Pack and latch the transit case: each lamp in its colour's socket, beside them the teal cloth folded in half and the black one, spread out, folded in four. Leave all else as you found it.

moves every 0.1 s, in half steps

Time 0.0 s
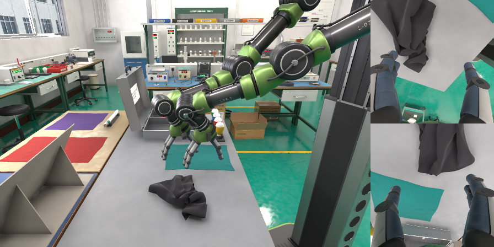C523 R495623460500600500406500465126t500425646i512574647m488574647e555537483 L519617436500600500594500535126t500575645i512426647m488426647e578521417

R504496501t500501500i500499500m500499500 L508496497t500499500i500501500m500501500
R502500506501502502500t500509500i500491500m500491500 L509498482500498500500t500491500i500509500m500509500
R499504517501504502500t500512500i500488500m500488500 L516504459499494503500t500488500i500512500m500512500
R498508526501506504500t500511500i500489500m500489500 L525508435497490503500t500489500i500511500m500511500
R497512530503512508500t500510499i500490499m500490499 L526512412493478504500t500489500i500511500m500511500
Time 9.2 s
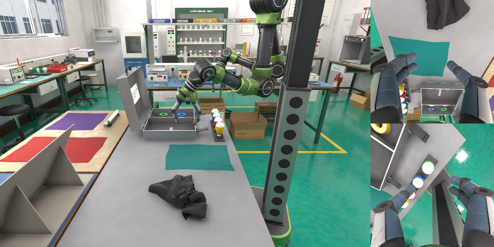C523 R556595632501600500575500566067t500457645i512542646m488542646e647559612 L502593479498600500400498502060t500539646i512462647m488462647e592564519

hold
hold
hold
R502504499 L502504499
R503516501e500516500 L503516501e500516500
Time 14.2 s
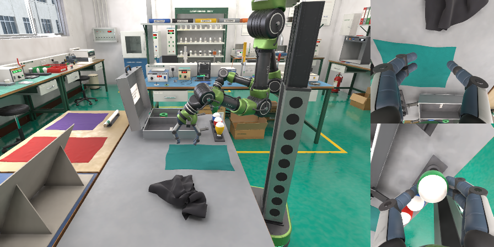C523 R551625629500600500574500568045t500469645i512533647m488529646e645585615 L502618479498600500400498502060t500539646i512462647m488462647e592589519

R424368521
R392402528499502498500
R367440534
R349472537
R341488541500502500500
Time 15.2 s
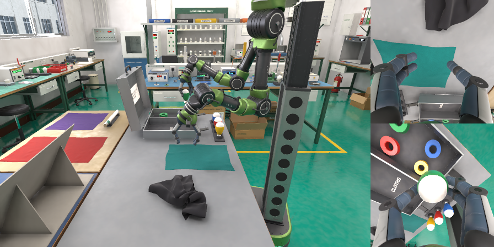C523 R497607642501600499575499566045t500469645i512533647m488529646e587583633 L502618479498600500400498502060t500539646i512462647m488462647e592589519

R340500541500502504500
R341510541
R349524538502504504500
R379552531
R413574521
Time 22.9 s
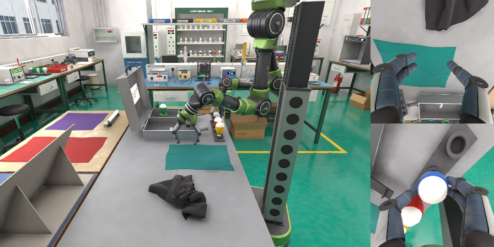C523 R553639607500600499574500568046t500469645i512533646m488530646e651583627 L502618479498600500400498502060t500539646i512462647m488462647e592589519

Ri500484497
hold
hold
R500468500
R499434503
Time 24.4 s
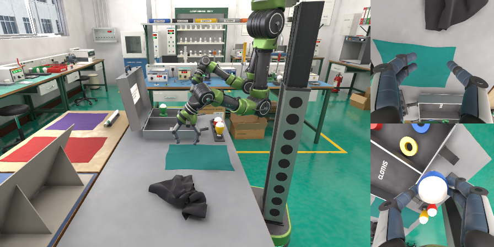C523 R517607634501600499575500566045t500469645i512533647m488530646e609588626 L502618479498600500400498502060t500539646i512462647m488462647e592589519

R366506609501504502500
R370522604
R394550584
R423574560
R457566533
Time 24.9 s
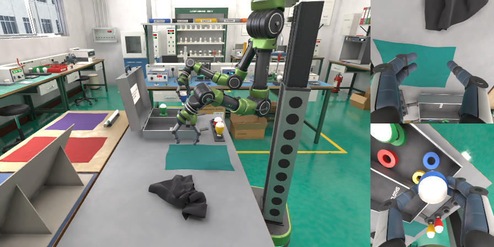C523 R495616651501600498576500565045t500469645i512533647m488530646e587583635 L502618479498600500400498502060t500539646i512462647m488462647e592589519

R482542514
hold
hold
hold
hold
hold
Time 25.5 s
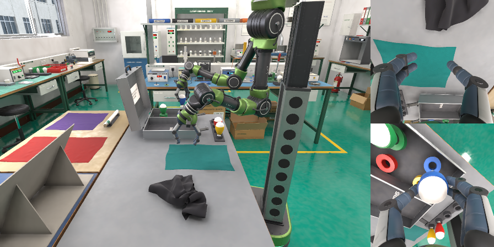C523 R493619652500600499576500565045t500469645i512533647m488530646e586582636 L502618479498600500400498502060t500539646i512462647m488462647e592589519

R496530506
R490558513
R491572515
R494564511503502501500
R498554505
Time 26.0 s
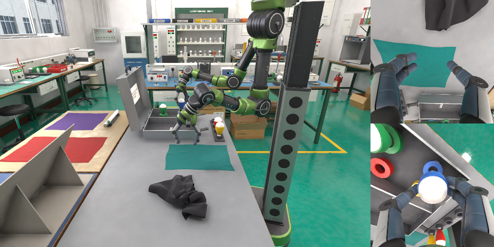C523 R491629654501600499576500565045t500469645i512533647m488530646e585582636 L502618479498600500400498502060t500539646i512462647m488462647e592589519

R501546502
R502544499
R502540499
R502528499
hold
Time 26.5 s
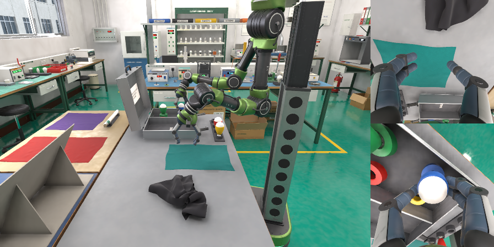C523 R491638654500600500577500564045t500469645i512533647m488530646e586582636 L502618479498600500400498502060t500539646i512462647m488462647e592589519

hold
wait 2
Rt500511498i500488497m500491498
Rt500504499i500496499m500497499
Rt500499500i500501500m500501500
Rt500498500i500502500m500502500
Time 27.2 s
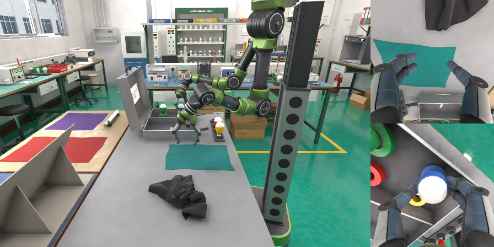C523 R491638654500600500577500564048t500467645i512534646m488531646e586582636 L502618479498600500400498502060t500539646i512462647m488462647e592589519

Rt500497500i500503500m500503500
Rt500496500i500504500m500504500
Rt500494500i500506500m500507500
Ri500503500
Rt500496501
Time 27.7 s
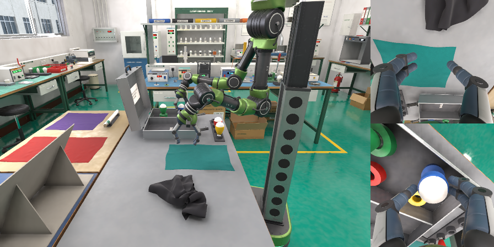C523 R491638654500600500577500564061t500461645i512539646m488538646e586582636 L502618479498600500400498502060t500539646i512462647m488462647e592589519

hold
R503490501t500497500i500502500m500503500
R503446501t500498500
R507400495t500497500m500503500
R527380471i500502500
R555394440499498498500t500499500i500501500
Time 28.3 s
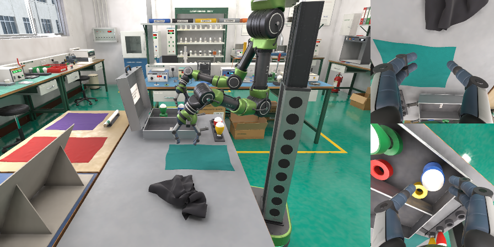C523 R492627654499600500577500564067t500457645i512541646m488541646e586582635 L502618479498600500400498502060t500539646i512462647m488462647e592589519

R585432408
R602466388
R613490377500498500500
R616500373
R617504375497498499500
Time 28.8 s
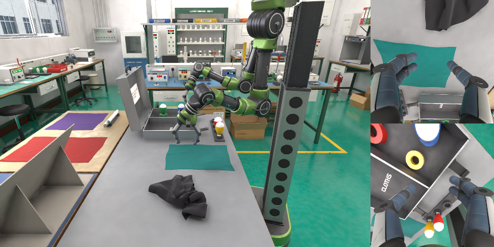C523 R511618632500600501576500565067t500457645i512542646m488542646e605588627 L502618479498600500400498502060t500539646i512462647m488462647e592589519

R617504375497498499500
R617504375
R616504373
R617504375497498499500
R617504375
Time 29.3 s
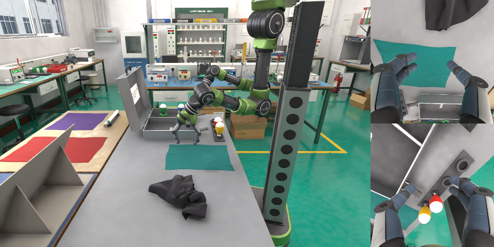C523 R534619607500600500575500566067t500457645i512542646m488542646e630588625 L502618479498600500400498502060t500539646i512462647m488462647e592589519

R615502376498496501500
R609502383
R580502417
R545502453
hold
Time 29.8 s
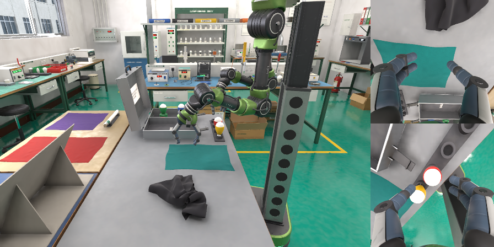C523 R553620587499600500574500567067t500457645i512542646m488542646e641585635 L502618479498600500400498502060t500539646i512462647m488462647e592589519

hold
R502500499499500498500
hold
R503498501
hold
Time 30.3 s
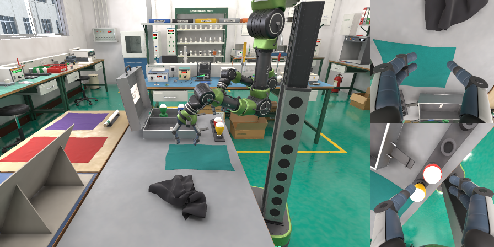C523 R553620586500600500574500567067t500457645i512542646m488542646e641585635 L502618479498600500400498502060t500539646i512462647m488462647e592589519

R502514499
R500544500
R500568500
R500578500
R502574499
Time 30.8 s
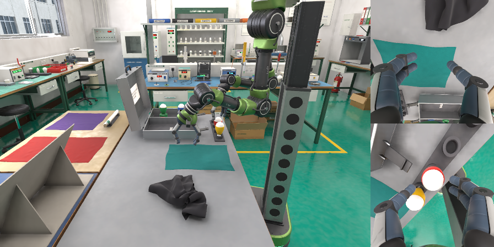C523 R553630586501600500574500567067t500457645i512542646m488542646e642585635 L502618479498600500400498502060t500539646i512462647m488462647e592589519

R502568499
R503554501
hold
R503514501
hold
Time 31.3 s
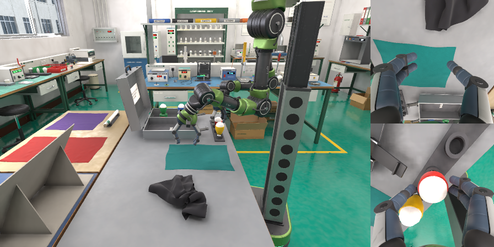C523 R553638586500600500574500567067t500457645i512542646m488542646e643585636 L502618479498600500400498502060t500539646i512462647m488462647e592589519

Rt500508500i500492500m500492500
Rt500512500i500488500m500488500
Rt500512500i500488500m500488500
Rt500502500i500499500m500499500
Rt500506498i500495499m500497499
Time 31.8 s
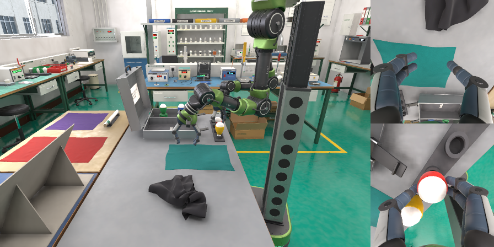C523 R553638586500600500574500567050t500466646i512534647m488532646e643585636 L502618479498600500400498502060t500539646i512462647m488462647e592589519

Rt500512497i500490498m500493498
Rt500516496i500486497m500489498
Rt500514497
Rt500515497i500484497m500488498
hold
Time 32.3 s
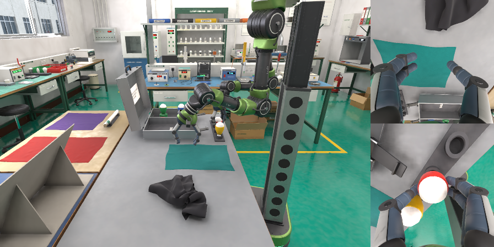C523 R553639586500600500574500567046t500469645i512533646m488530646e643585636 L502618479498600500400498502060t500539646i512462647m488462647e592589519

hold
R500468500t500515496m500489498
R498434501
R488388507
R472362516
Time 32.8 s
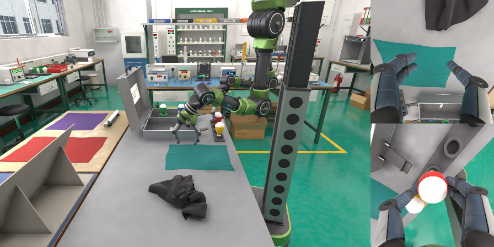C523 R552627586500600499574500567045t500469645i512533647m488530646e642585635 L502618479498600500400498502060t500539646i512462647m488462647e592589519

R444354528
R418370541
R387408556
R362448569
R347478575500502500500
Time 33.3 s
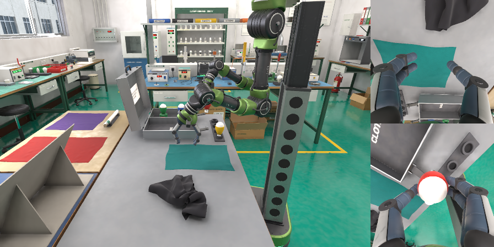C523 R532607595500600499574500567045t500469645i512533647m488530646e624589625 L502618479498600500400498502060t500539646i512462647m488462647e592589519

R342490579
R342496579
R344496578501502502500
R343498577
R342498577501502502500
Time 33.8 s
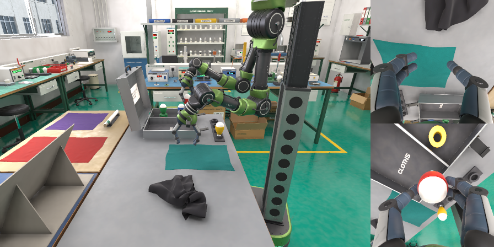C523 R499607611501600499575500566045t500469645i512533647m488530646e595586623 L502618479498600500400498502060t500539646i512462647m488462647e592589519

R342498577501502502500
R342500577
R343506577501502502500
R351520573501502502500
R378550560
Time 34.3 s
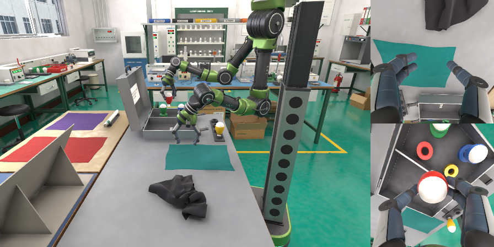C523 R467609626501600499576500565045t500469645i512533647m488530646e567573629 L502618479498600500400498502060t500539646i512462647m488462647e592589519

R412574543
R452566525
R480540510502502504500
R496516502
hold
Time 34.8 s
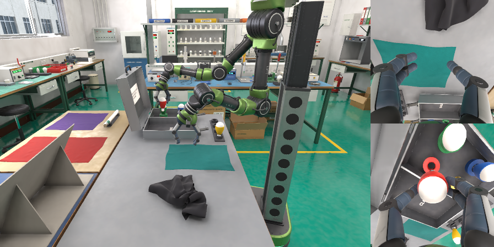C523 R459618631501600499576500565045t500469645i512533647m488530646e558566632 L502618479498600500400498502060t500539646i512462647m488462647e592589519

hold
hold
hold
R495530504
R489560509
R489574509
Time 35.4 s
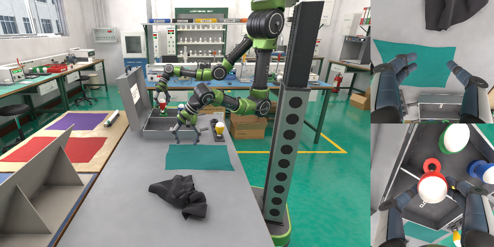C523 R458622631500600500576500565045t500469645i512533647m488530646e557566632 L502618479498600500400498502060t500539646i512462647m488462647e592589519

R490568508
R497558503
R501548502
R503544501
R504540500
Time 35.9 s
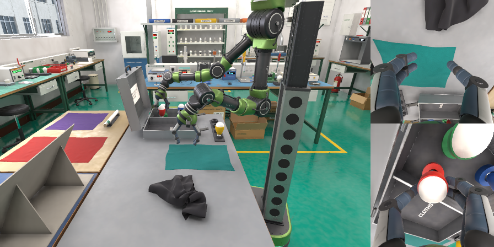C523 R456635632500600499576500565045t500469645i512533647m488530646e554563632 L502618479498600500400498502060t500539646i512462647m488462647e592589519

R503528501
hold
hold
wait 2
R502502499t500507499i500492499m500494499
Rt500501500i500499500m500499500
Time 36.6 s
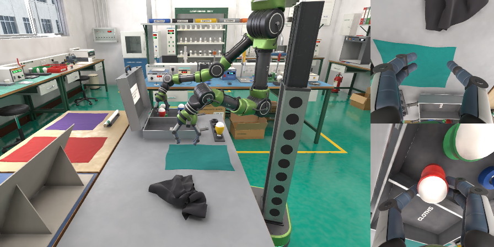C523 R456638632500600500576500565046t500469645i512533647m488530646e553562633 L502618479498600500400498502060t500539646i512462647m488462647e592589519

Rt500498500i500502500m500502500
Rt500497500i500503500m500503500
Rt500496500i500504500m500504500
Rt500494500i500506500m500507500
Ri500504500 L503498501
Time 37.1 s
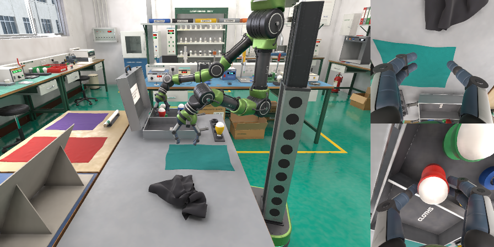C523 R456639632500600500576500565057t500463645i512539647m488536646e553562632 L502618479498600500400498502060t500539646i512462647m488462647e592589519

Ri500502500
hold
Rt500499501
R503470501t500497501i500501500m500503501
R503420501
R520384490500490500500t500497500i500502500m500503500
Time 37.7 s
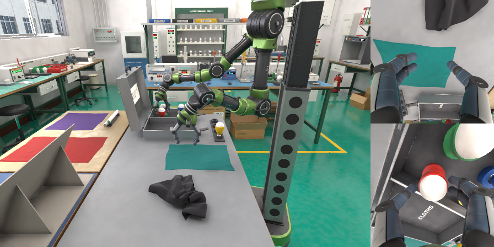C523 R456635632500600499576500565064t500459646i512540647m488540647e554563632 L502618479498600500400498502060t500539646i512462647m488462647e592589519

R550382470500476500500i500502500
R585412445500460500500
R614450426500446500500
R630480413499438498500
R639496407499434498500
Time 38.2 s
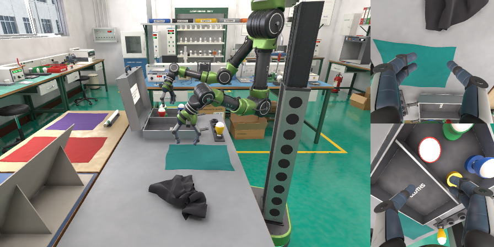C523 R471618622499600500557501582068t500457646i512541647m488542646e568574628 L502618479498600500400498502060t500539646i512462647m488462647e592589519

R642502404499432498500
R644504403499430498500
R644504403499430498500
R644504403499430498500
R644504403499430498500
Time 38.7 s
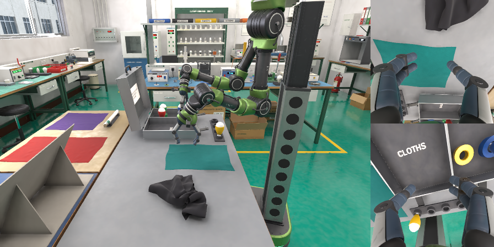C523 R499619602499600500514500599068t500457646i512541647m488542646e586583623 L502618479498600500400498502060t500539646i512462647m488462647e592589519

R644504403499430498500
R642504404499432498500
R642504404499432498500
R644504405498434501500
R644504405496436506500
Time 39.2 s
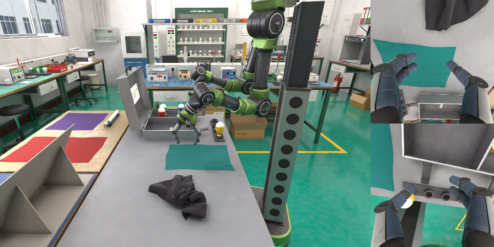C523 R527619583498600500467500594068t500457646i512541647m488542646e603587620 L502618479498600500400498502060t500539646i512462647m488462647e592589519

R644504405492440508500
R644504405492440508500
R621504421493450505500
R579502450495468504500
R538502477
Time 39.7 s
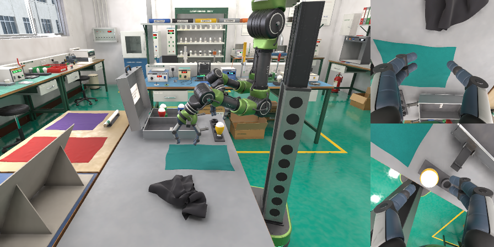C523 R552620566494600495435500576068t500457646i512542647m488542646e616589622 L502618479498600500400498502060t500539646i512462647m488462647e592589519

hold
hold
hold
hold
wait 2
R504500500
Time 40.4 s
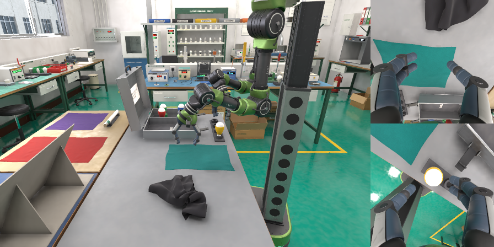C523 R554620565494600494434500575068t500457646i512542647m488542646e617589623 L502618479498600500400498502060t500539646i512462647m488462647e592589519

hold
hold
R503528501505494496500
R503556503509490490500
R503576503511488489500
R503576503509490490500
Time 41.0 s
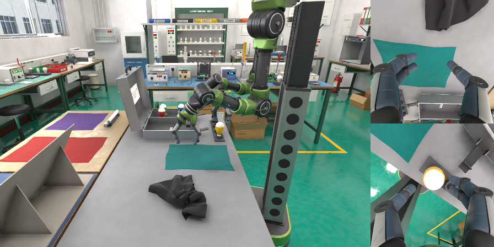C523 R554629565499600498430500572068t500457646i512542647m488542646e616589622 L502618479498600500400498502060t500539646i512462647m488462647e592589519

R503570503
R503562503
R503542501500498500500
R503524501
hold
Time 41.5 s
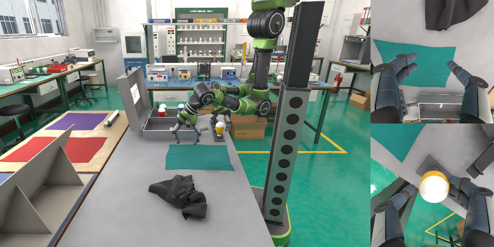C523 R554639565501600500429501570068t500457646i512542647m488542646e615589622 L502618479498600500400498502060t500539646i512462647m488462647e592589519

Rt500504500i500496500m500496500
Rt500512500i500488500m500488500
R503498501t500512500i500488500m500488500
Rt500511500i500489500m500489500
Rt500503499i500497499m500498499
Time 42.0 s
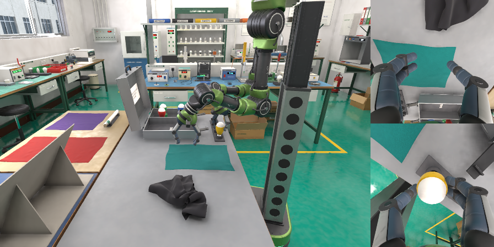C523 R554639565501600500429501570048t500467646i512533647m488531647e615589622 L502618479498600500400498502060t500539646i512462647m488462647e592589519

Rt500509498i500492498m500496499
Rt500515496i500488497m500491498
Rt500515496i500487497
Rt500516496i500484497m500488498
hold
hold
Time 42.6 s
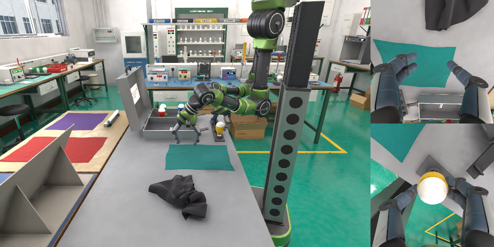C523 R554639565501600500429501570046t500469645i512533647m488530646e615589622 L502618479498600500400498502060t500539646i512462647m488462647e592589519

R503470501
R501438502499502503500
R494396511491512510500
R486370523484522518500
R471362540479532522500
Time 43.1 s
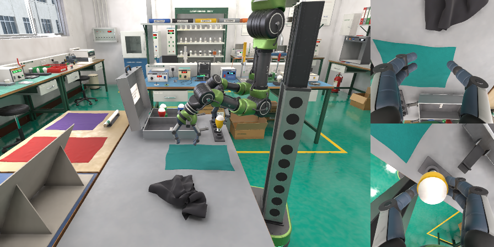C523 R553626566496600496432500574046t500469645i512533647m488530646e617589623 L502618479498600501400498502060t500539646i512462647m488462647e592589519

R458370555478540520500
R442404570486548508500
R429438580496556495500
R417470587505562487500
R411488592508564484500
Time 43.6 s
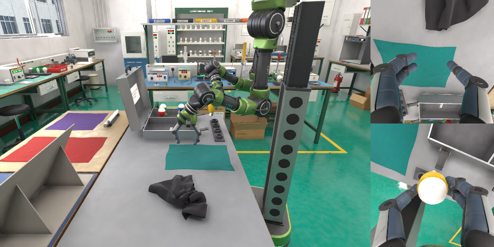C523 R541607580489599491460504592046t500469645i512533647m488530646e615589623 L502618479498600500400498502060t500539646i512462647m488462647e592589519

R408496597511562480500
R407498600511562480500
R408498601508566484500
R408498601507574491500
R408498601505578496500
